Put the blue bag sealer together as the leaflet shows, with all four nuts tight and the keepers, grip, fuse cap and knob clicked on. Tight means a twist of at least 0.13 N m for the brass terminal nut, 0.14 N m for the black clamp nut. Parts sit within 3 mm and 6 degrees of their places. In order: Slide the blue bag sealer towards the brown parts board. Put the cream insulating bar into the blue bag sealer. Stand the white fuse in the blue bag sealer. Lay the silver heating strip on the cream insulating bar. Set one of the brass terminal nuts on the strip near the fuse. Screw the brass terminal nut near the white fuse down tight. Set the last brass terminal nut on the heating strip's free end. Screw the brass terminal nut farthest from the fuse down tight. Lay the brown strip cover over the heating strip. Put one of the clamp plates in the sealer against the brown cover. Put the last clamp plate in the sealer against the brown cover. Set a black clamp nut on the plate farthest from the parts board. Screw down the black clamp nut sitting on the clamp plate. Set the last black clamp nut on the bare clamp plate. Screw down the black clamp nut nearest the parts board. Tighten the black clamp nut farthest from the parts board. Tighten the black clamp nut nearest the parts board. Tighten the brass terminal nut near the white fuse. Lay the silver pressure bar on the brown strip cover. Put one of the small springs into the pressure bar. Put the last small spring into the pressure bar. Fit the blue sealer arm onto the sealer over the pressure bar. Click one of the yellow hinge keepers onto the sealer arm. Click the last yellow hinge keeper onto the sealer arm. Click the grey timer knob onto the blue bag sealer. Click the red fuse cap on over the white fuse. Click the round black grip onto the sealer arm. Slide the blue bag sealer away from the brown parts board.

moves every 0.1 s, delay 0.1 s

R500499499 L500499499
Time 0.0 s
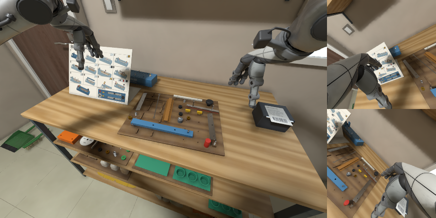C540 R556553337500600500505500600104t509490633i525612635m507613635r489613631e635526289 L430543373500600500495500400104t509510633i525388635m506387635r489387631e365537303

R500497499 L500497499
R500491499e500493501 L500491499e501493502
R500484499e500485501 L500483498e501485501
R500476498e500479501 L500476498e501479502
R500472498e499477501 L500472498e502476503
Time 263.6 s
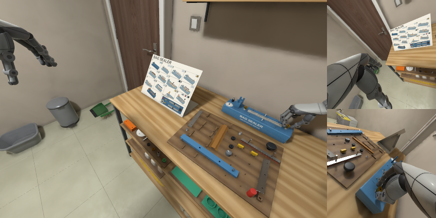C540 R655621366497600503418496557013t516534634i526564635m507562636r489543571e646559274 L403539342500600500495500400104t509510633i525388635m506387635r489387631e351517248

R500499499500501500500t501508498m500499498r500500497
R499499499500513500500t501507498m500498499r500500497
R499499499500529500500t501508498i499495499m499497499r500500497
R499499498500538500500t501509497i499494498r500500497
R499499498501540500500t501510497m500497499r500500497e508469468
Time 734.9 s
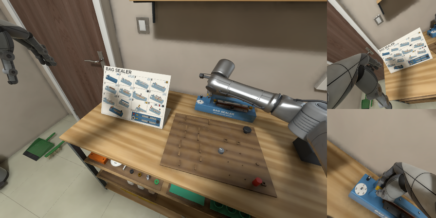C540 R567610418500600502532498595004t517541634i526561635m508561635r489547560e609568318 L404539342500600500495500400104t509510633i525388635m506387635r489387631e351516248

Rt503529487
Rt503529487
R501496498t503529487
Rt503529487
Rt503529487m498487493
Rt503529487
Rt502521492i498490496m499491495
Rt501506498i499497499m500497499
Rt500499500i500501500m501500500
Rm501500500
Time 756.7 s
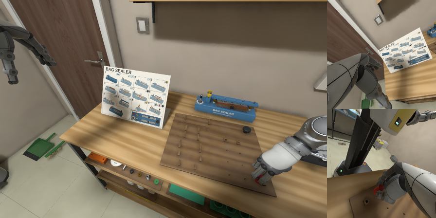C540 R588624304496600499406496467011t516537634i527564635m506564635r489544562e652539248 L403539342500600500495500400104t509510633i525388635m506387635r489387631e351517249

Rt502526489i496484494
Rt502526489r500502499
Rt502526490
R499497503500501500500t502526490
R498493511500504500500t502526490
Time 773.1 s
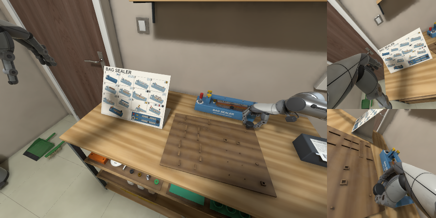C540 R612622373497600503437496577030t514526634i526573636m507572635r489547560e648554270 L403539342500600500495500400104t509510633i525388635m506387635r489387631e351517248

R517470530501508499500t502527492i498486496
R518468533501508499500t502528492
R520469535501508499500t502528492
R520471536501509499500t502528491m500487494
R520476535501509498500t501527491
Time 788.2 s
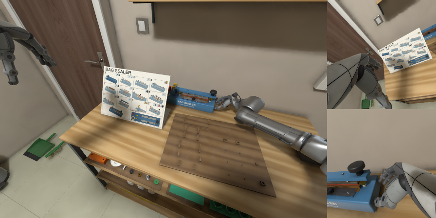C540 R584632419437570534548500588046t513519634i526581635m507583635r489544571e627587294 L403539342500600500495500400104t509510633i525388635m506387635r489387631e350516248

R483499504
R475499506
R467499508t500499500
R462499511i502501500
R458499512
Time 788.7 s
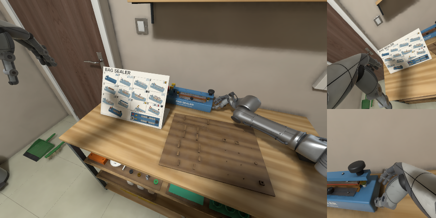C540 R579632421438571534548500588046t514520634i526582636m507583635r489544571e624589296 L403539342500600500495500400104t509510633i525388635m506387635r489387631e350516248

R458500511
R459499510i502500501
R461499510
R461498510t500502500i501499500m500499500e478509516
R461498510t500507499i501496499m500497499r500500497e478506517
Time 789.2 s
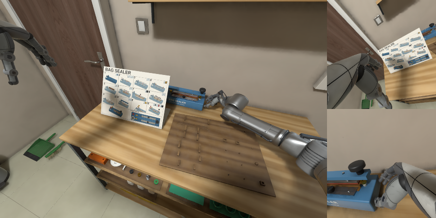C540 R567632425438570534548500588047t514520634i525583636m507583635r489544571e617593302 L403539342500600500495500400104t509510633i525388635m506387635r489387631e350516248

R461498510t500507500m500497500e477507516
R461499511501500501500t500505500i501496500r500500497e475508516
R460499511t500503500r500500497e473509516
R460499511t499500500r500500497
R460499511t499498501i502499500m500501500r500501498
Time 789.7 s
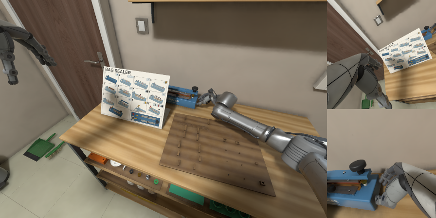C540 R555632429438571534548500588038t515526633i524581635m507580635r489544567e610594307 L403539342500600500495500400104t509510633i525388635m506387635r489387631e350516248

R461499510t499496501
R460499510r500500501
R460499509t499495501i502500501m500501500r500500502
R463499509i502501501r500499502
R465499508r500500502
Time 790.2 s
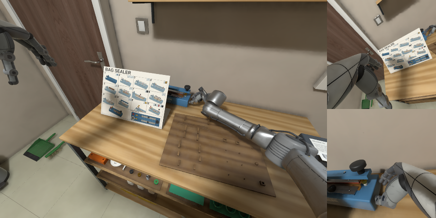C540 R543632433438570534549500587040t514525633i523581635m507581635r489544567e600597312 L403539342500600500495500400104t509510633i525388635m506387635r489387631e350516248

R473499505
R479499503r500500502
hold
hold
R494498498t499496500
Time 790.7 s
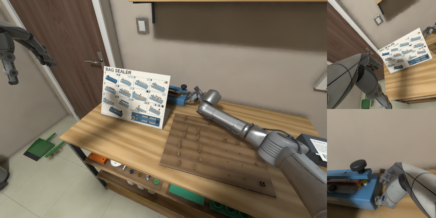C540 R538632435438570535549500587041t514524633i523582635m507581635r489544570e596597315 L403539342500600500495500400104t509510633i525388635m506387635r489387631e351516248

R503497495
R515495492e516495494
R525493489i502499500m500501501r500500502
R532492487500500500500t500499501
R530490487m500501500
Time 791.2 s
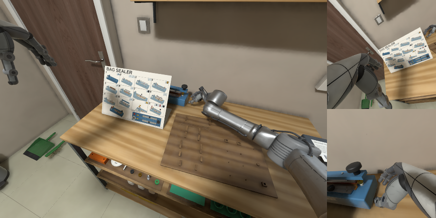C540 R547630430437570535548500588046t514520634i526582636m507582636r489544571e606596310 L404539342500600500495500400104t509510633i525388635m506387635r489387631e352516247

R525481487499497497500
R520471486498494493500
R514463486497491490500
R510460486496489488500e520450505
R508459487496488488500e515448507
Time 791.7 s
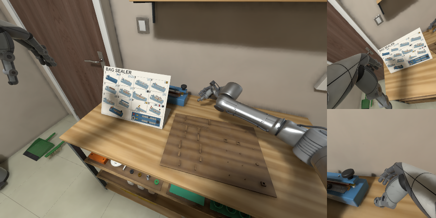C540 R556618424442577527540498592047t513519634i526582636m507583635r489544571e616585307 L404539342500600500495500400104t509510633i525388635m506387635r489387631e351516247

R508460488496489487500
R507460488496489488500
R507461487496490489500
R506468489497493492500
R504478492498496495500
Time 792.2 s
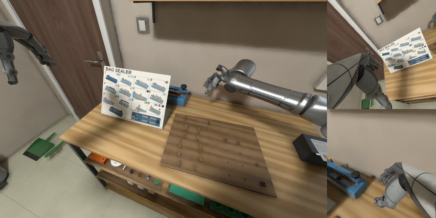C540 R561598418456589513522497597047t513519634i526582636m507583635r489544571e622562308 L404539342500600500495500400104t509510633i525388635m506387635r489387631e351516248

R502489496
R501496499500499499500
hold
hold
hold
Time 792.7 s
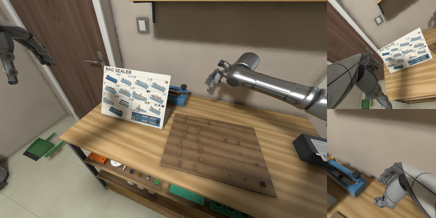C540 R561595417458590511520497598047t513519634i526582636m507583635r489544571e623558308 L404539342500600500495500400104t509510633i525388635m506387635r489387631e351516248

hold
hold
R501499499
hold
hold
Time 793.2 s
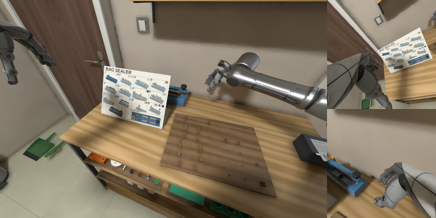C540 R561595417458590511520497598047t513519634i526582636m507583635r489544571e623558308 L404539342500600500495500400104t509510633i525388635m506387635r489387631e351516248

hold
hold
hold
hold
hold
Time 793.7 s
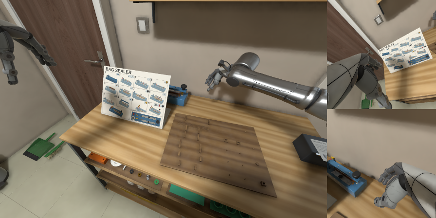C540 R561595417458590511520497598047t513519634i526582636m507583635r489544571e623558308 L404539342500600500495500400104t509510633i525388635m506387635r489387631e351516248

done
